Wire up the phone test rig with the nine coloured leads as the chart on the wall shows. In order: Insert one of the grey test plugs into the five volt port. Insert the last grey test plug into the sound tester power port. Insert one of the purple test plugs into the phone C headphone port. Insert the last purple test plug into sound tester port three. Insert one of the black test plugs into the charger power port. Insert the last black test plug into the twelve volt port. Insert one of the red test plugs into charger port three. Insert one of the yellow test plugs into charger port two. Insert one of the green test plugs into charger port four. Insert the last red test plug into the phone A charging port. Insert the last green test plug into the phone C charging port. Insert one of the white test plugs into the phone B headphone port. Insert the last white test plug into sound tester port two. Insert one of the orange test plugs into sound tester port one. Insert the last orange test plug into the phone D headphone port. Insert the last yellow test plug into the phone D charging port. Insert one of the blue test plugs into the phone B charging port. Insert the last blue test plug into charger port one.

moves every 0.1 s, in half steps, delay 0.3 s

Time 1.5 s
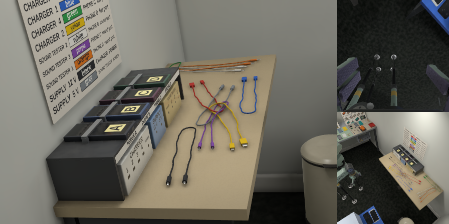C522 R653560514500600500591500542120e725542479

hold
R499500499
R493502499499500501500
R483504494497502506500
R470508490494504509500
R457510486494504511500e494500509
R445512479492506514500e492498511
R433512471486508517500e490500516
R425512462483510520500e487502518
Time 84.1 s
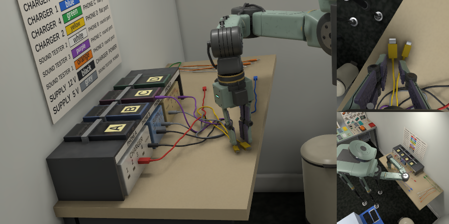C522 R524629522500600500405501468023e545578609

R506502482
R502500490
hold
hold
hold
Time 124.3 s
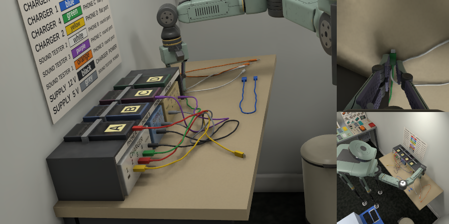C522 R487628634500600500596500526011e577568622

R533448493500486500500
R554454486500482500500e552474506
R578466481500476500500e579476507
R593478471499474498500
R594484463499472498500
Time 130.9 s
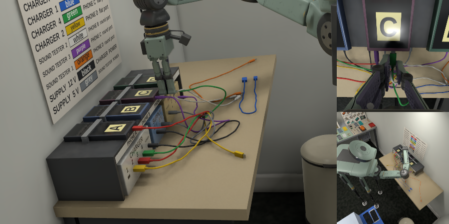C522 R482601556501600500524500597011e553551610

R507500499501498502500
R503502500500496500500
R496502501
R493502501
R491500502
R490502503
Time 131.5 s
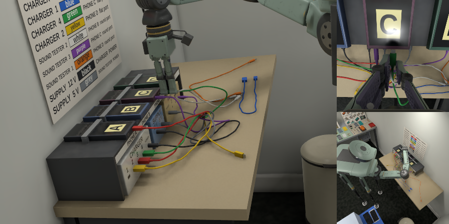C522 R483601556500600500523500597011e554551610

hold
hold
R500500500
R507500499
R509500498
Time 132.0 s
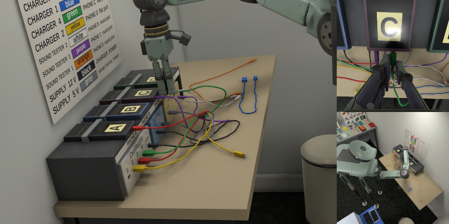C522 R482601556501600500523500597011e553551610

R504502499
hold
R497504500
R496502501
R494500502
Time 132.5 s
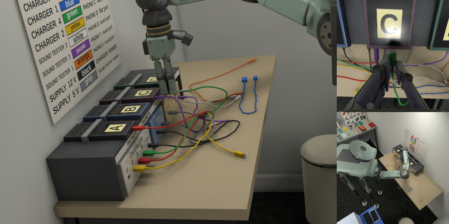C522 R483601556500600500523500597011e554551611

R491500502
R490500503
hold
hold
R485500504
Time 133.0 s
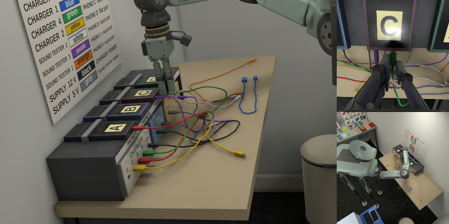C522 R482601556501600500523500597011e553552610

R481500505
R477502507501500504500
R474502506e497494497
R475502508
hold
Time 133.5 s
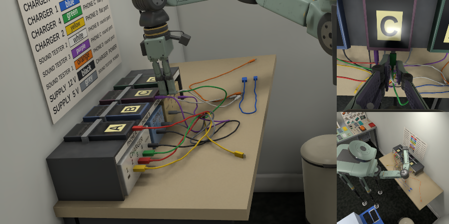C522 R482601556503600499522500597012e552552609

hold
hold
R493502504
R504500499
R509496498501502504500
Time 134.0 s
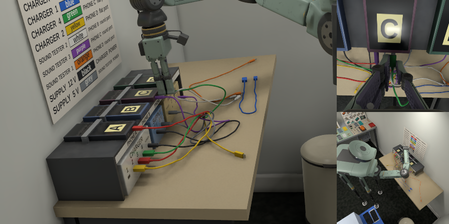C522 R481601556503600499522500598011e552551609

R510494497501504502500
R509496498
hold
hold
hold
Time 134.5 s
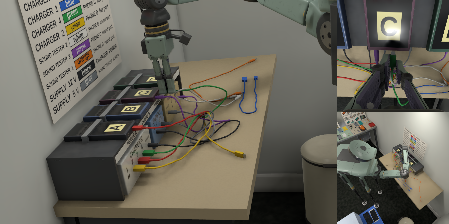C522 R483600556500600501524500597011e554550610

R500502500500498503500
R500502500501498507500
R500502500502498509500
R500502500501496507500
R496502501
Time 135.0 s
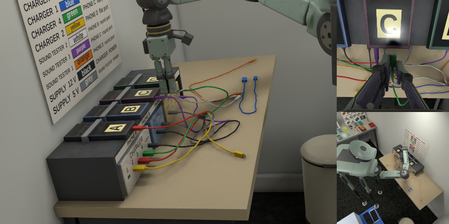C522 R483600556498600501523500597011e555550611

R493500504
R491500502
R491500502
hold
hold
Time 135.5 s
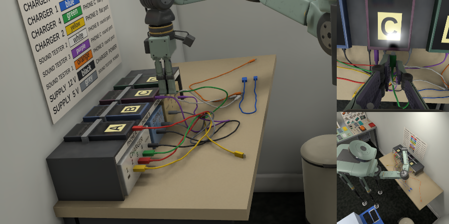C522 R482601556495600501522500598011e556551611

R500502500
R502502499
R500502500
hold
R496502501
R494502502
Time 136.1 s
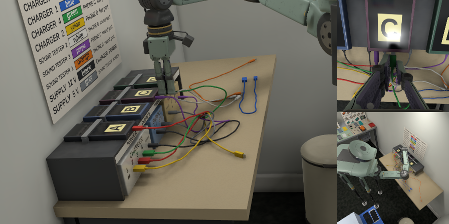C522 R482601556495600501522500598011e556551611

R494502502
R491502502
hold
R494502502
hold
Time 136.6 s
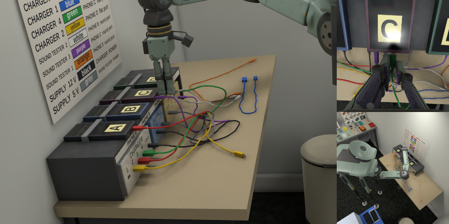C522 R481601556495600501522500598011e555551611

hold
R494502502
R491502502
R490502503
R490502503
R488502505
R488502505
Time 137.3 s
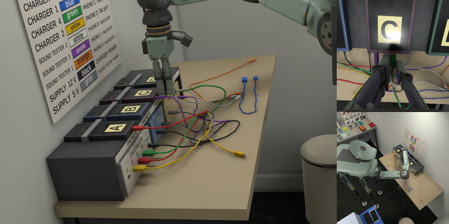C522 R481601556496600501521500598011e555551611

hold
hold
R491502502
R494500502
R497500503
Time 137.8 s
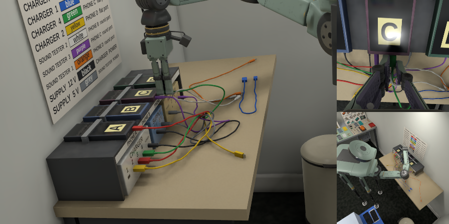C522 R480601557496600501521500598011e554551611

R498500501503502503510
R498498501501502502508
hold
hold
R500500497e506492500
R505502496
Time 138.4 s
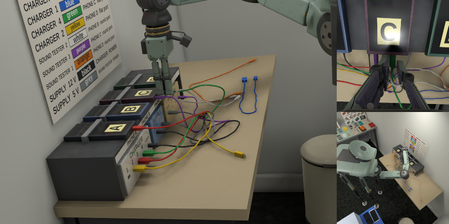C522 R481601557495600501522500598019e555551611

R506502498
hold
R503500500
R503500500500500500481
R500500500
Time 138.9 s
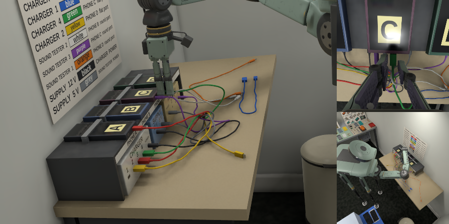C522 R481601556495600501522500598020e555550611

hold
hold
R500500500
hold
hold
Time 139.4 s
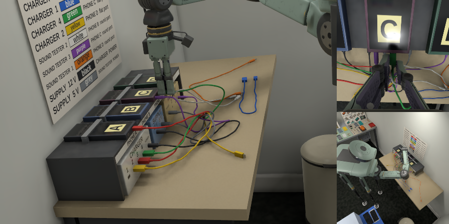C522 R481601556495600501522500598012e555550611

hold
hold
R497500500
R494500502
R491500502
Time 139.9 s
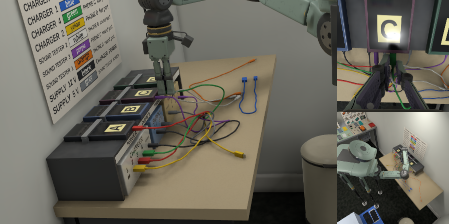C522 R481601556495600501522500598011e556550611

R490500503
R488500505
R487500503
hold
hold
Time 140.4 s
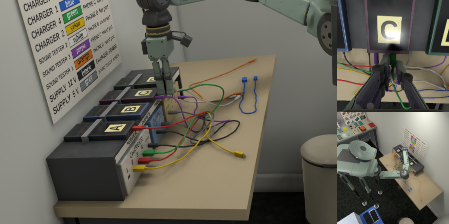C522 R481601556496600501522500598011e555550611

R494500502
R498500501500500506510
R498500501501500504508
hold
hold
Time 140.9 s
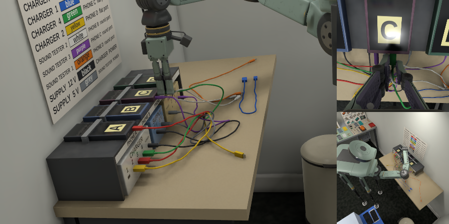C522 R481601557495600501522500598015e555551611

R502498499
R503492500
R506486500500502500523
R515480506500510500500
R527476511500522500500
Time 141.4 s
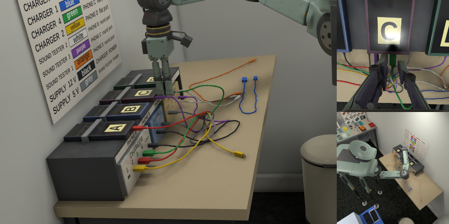C522 R481600557494600502522500598020e555550611

R543478526499542498500
R552486540499558498500e561472517
R558492556499572498500
R560498565499580498500
R559500570497584497500
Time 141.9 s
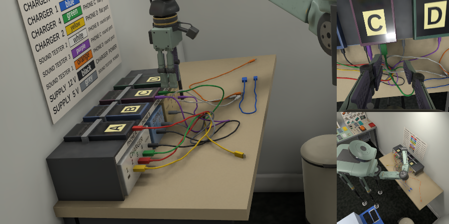C522 R489595562495600502548500588043e564546613

R559502570497584497500e586480512
R560506565499582498500e578504515
R561516564499584498500e574520516
R555532556499582498500
R548544551499580498500
